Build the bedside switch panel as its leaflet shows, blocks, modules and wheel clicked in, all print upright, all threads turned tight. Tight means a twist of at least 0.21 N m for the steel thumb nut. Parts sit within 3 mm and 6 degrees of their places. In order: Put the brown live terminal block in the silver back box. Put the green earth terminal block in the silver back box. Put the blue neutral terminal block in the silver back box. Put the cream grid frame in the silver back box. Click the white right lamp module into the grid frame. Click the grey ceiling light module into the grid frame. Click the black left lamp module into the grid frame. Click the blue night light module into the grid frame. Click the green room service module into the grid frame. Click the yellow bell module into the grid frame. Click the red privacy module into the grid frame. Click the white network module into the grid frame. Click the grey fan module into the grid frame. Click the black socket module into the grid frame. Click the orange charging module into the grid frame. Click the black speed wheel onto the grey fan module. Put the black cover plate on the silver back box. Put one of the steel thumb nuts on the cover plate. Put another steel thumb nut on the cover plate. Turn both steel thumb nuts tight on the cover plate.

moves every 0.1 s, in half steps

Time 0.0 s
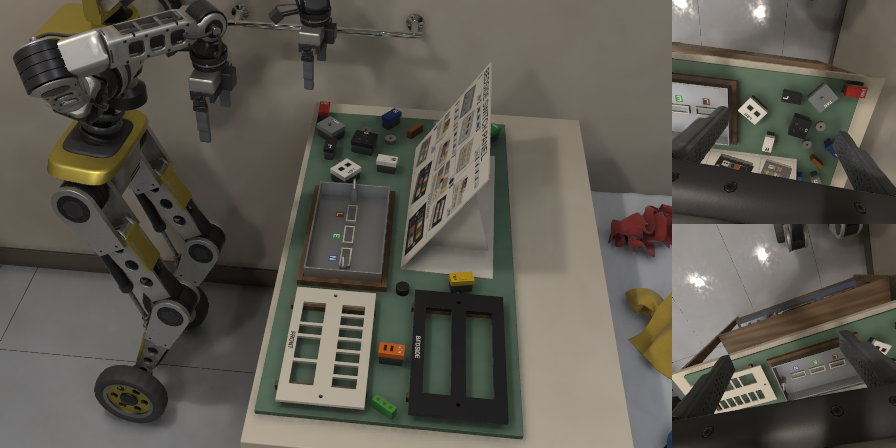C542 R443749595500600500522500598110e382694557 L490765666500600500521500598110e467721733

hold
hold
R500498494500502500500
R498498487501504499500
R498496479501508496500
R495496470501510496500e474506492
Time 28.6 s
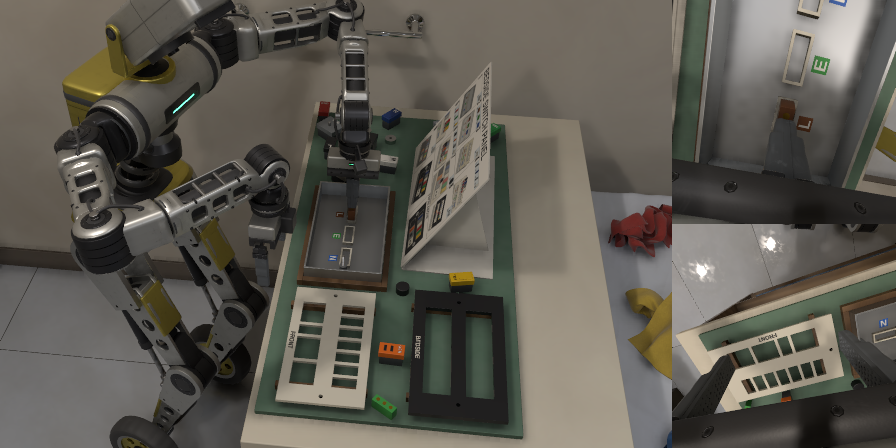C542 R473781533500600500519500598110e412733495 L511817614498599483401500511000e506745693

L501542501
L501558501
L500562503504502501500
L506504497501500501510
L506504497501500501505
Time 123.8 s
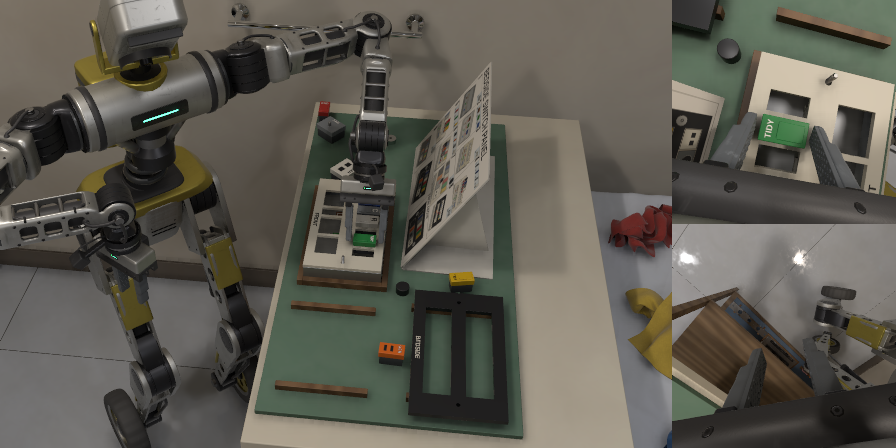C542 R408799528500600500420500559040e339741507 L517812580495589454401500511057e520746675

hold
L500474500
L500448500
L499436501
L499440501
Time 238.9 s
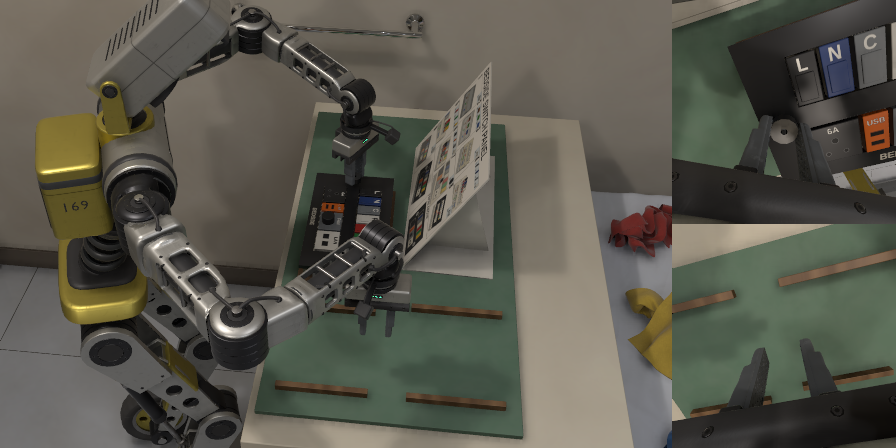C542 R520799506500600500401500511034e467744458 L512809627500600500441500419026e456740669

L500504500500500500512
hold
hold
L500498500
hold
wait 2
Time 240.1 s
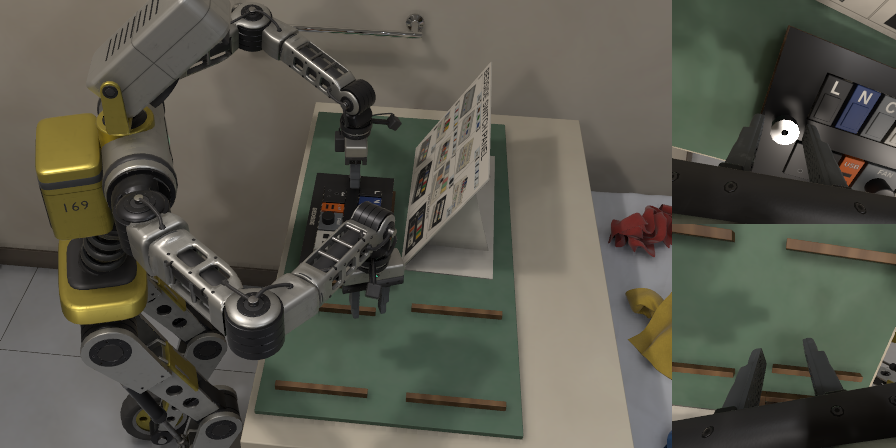C542 R517799520500600500405500469040e472743462 L512810627500600500510500400041e456738669

R487504557500430500500 L500500500500402500500
R488502552500428500500 L499500499500400500500
R488502550501428501500 L499500499500400500500
R489502548501428501500e523496528 L500500500500400500500
R489504548500428500500e524494529 L500500500500400500500
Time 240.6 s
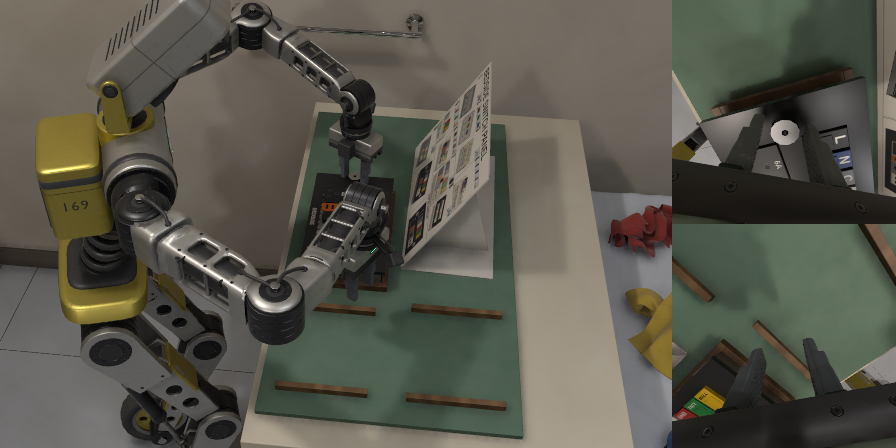C542 R514800533500600500441500419040e479744470 L512810627500600500582500442041e456736669

R488504547500428500500e523500528 L500500500500400500500
R488502547500428500500e523502531 L500500500500400500500
R489502548500430500500e523496534 L500500500500400500500
R489504548500430500500 L500500500500406500500
R489504551500428500500 L500500500500442500500
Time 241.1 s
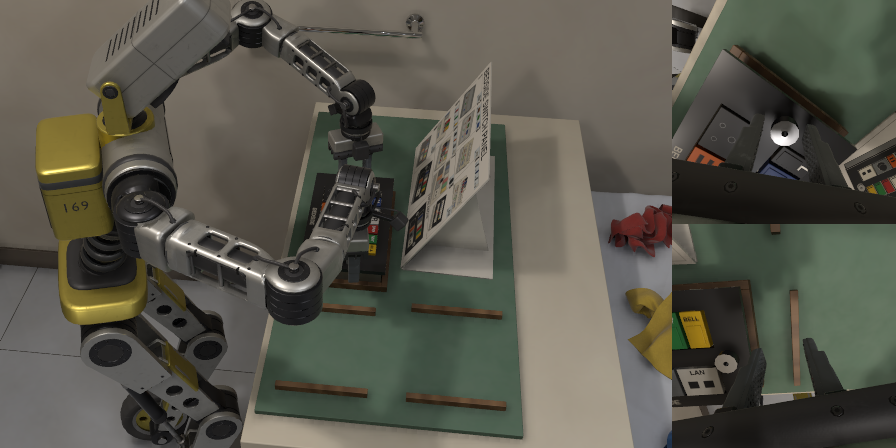C542 R510801548500600499513499401040e486743479 L512810627500600500593500537041e456735668

R488506555501428501500 L500500500500480500500
R487510562501430501500
R484514565500434500500
R485524555501448499500
R491534541501466499500
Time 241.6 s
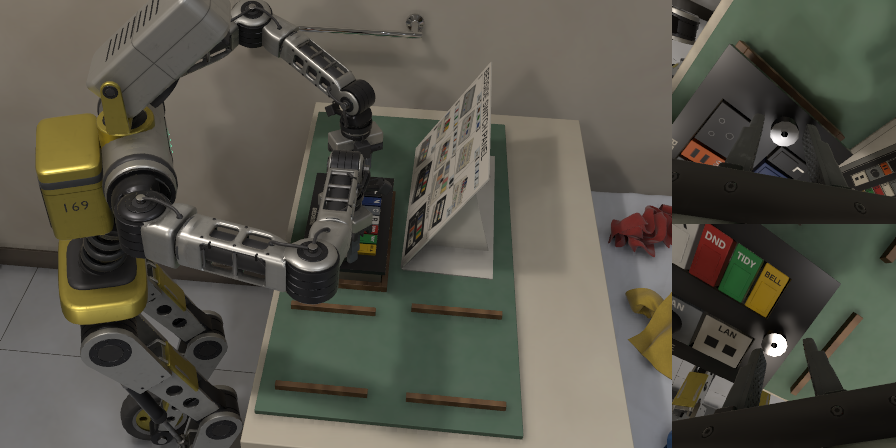C542 R506806564500600500566500425040e492746492 L512810627500600500592500540041e456735668

R496530521500484500500
R499520507
hold
hold
hold
R501500499500500500482 L500500500500500500481
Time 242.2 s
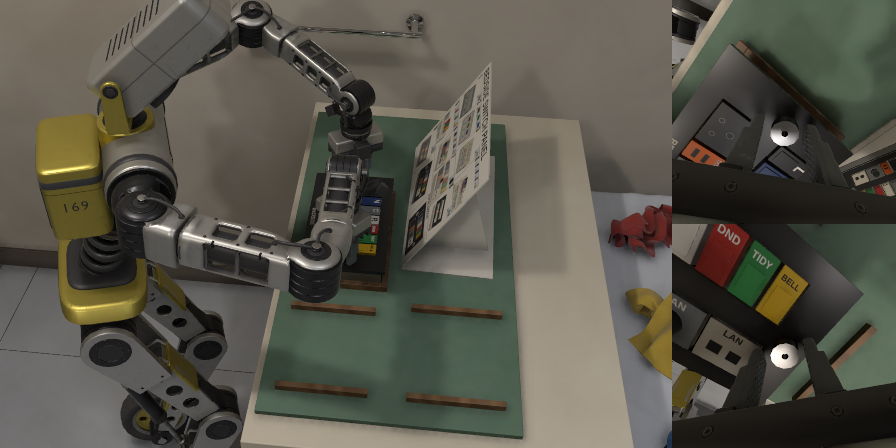C542 R505809566500600500569500427040e493748495 L512810627500600500592500540041e456735668

hold
hold
hold
R497500500500526500500e500496500 L500500500500526500500
R497500500500574500494 L500500500500570500493
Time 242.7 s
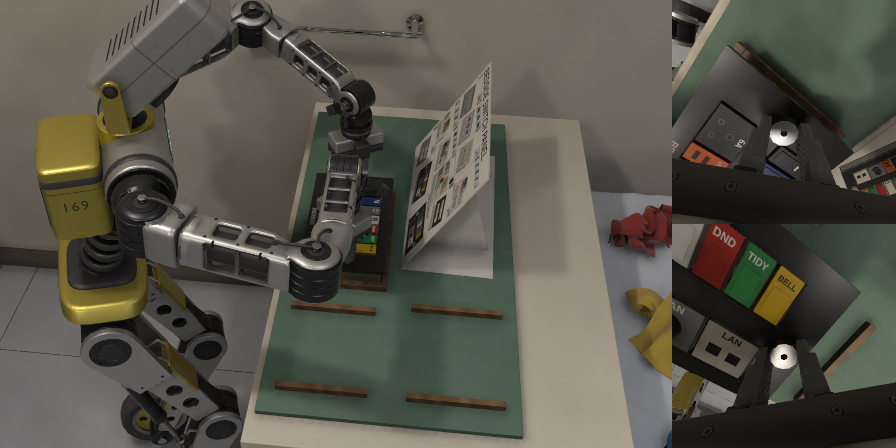C542 R506809566500600500567500426026e493748495 L512810627500600500593500537027e456735668

R499500501500604500500 L500500500500600500504
R499500501500614500500e500500497 L500500500500610500500
R499500501500616500500 L500500500500612500500
R497500500500616500500 L500500500500612500500
R497500500500616500500 L500500500500612500500e499498501
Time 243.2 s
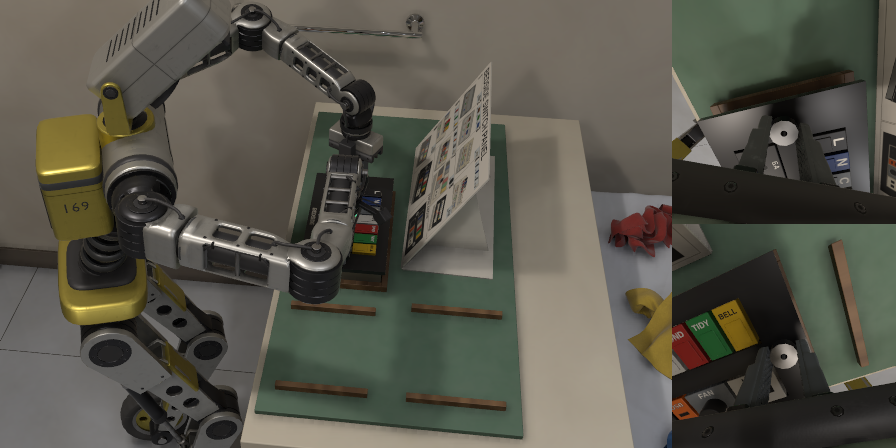C542 R506809566500600500463500407026e493749495 L512810627500600500577500437027e456738669

R500500500500616500500 L500500500500612500500
R501500499500616500500 L499500501500612500500
R501500499500616500500e500500500 L499500501500610500500
R500500497500616500500 L499500501501610501500
R500500497500616500500 L499500501500612500500
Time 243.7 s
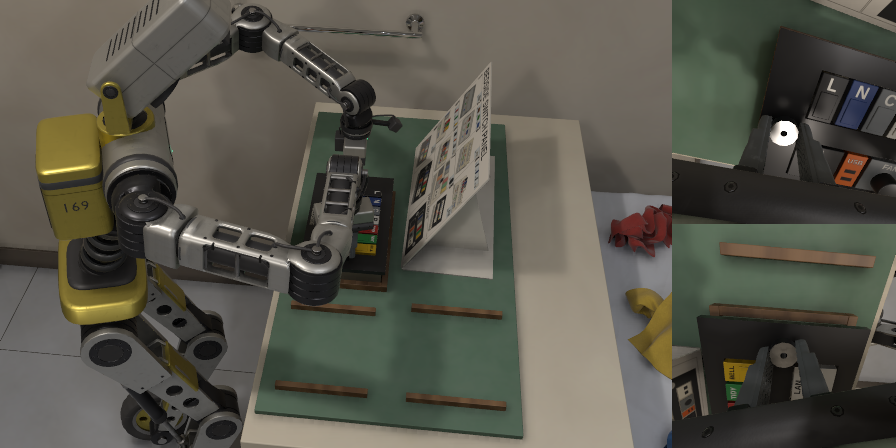C542 R506809566500600500400500491025e493750495 L512810627500600500482500402027e456739669

R499500499500614500500 L499500501500612500500
R499500499500616500500e500502503 L499500501500612500500
R497502497500616500500 L499500501500612500500
R497502497500616500500 L499500501501612499500
R497502497499616501500e500504500 L499500501501612499500
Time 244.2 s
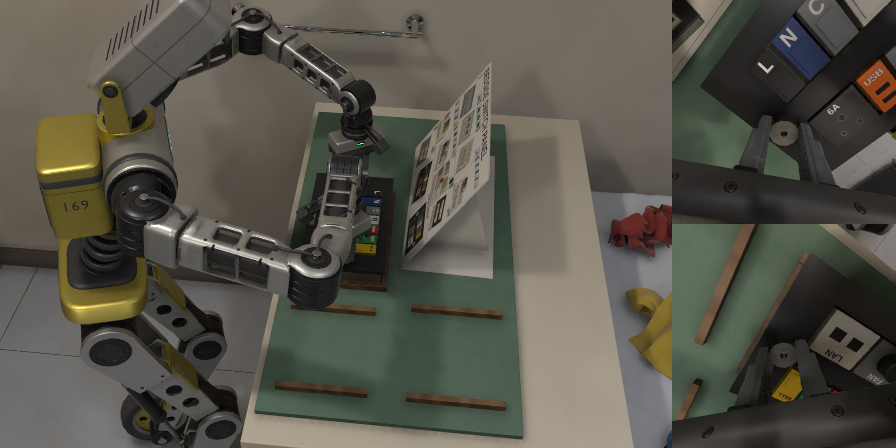C542 R506810566500600500447500585025e493752495 L512810627500600500405500468027e455741670

R496502499499614501500 L499500501500612500500
R496502499500614500500 L499500501500610500500e500498500
R497502500500616500500 L499500501500610500500
R496502501499616501500 L499500501500612500500
R496502501500614500500e500504500 L500500500500612500500
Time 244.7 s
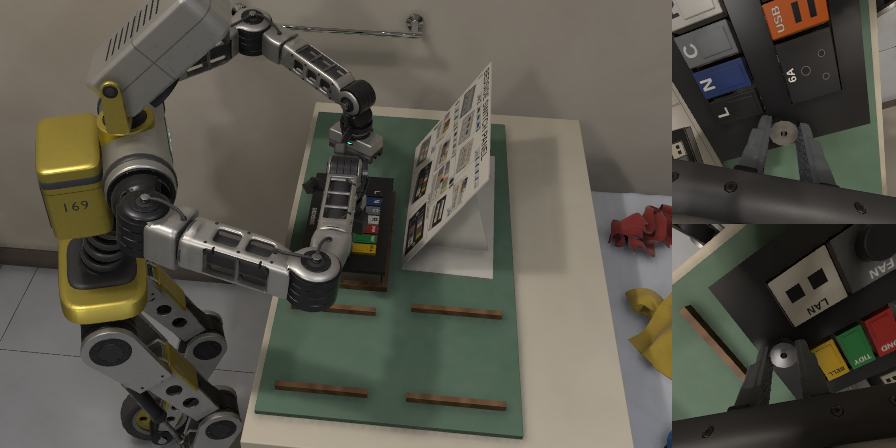C542 R506810565500600500552500585025e493753495 L512810627500600500426500568027e455741670

R496502501500614500500 L500500500500612500500
R496502501500616500500 L500500500500612500500
R497502503501590501500 L500500500500612500500
R497502503501542501500 L500500500500612500500e501500499
R497502503500510500500 L500500500500586500500
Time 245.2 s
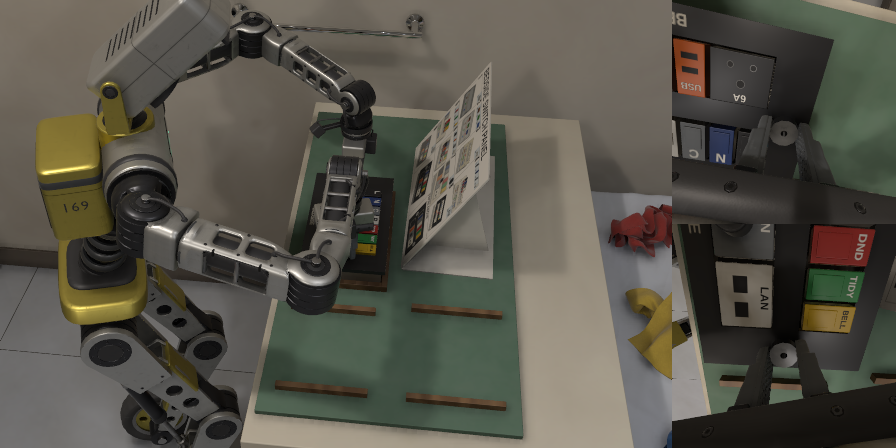C542 R506810565500600500598500518025e492755495 L512810627500600500524500597027e455743670

L500500500500540500500
L500500500500510500500
hold
hold
R497502503501498501513 L500500500500500500511
hold
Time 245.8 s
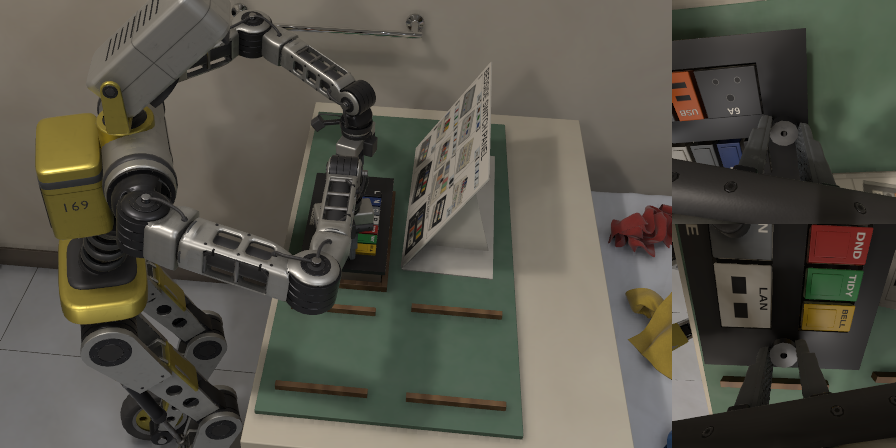C542 R506810565500600500599500517034e492755495 L512810627500600500541500591037e455743670

hold
hold
R503498500500474500500 L500500500500474500500
R503498500500426500500e501490499 L500500500500426500500
R500500500500394500500 L500500500500394500500
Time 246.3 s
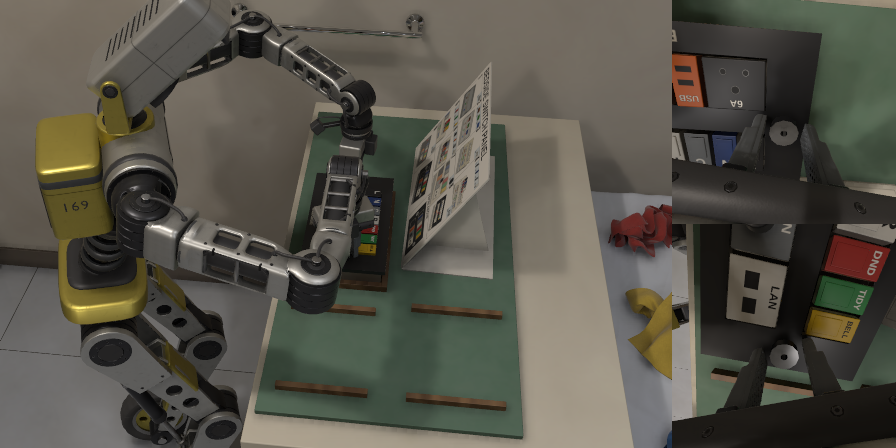C542 R506810566500600500594500533038e493754495 L512810627500600500526500597038e455743670

R499500499500386500500 L500500500500386500500e501494499
R500500500500384500500 L500500500500384500500
R500500500500384500500 L500500500500384500500
R500502500500384500500 L500502500500384500500
R500500500500384500500 L500500500500384500500e501494499
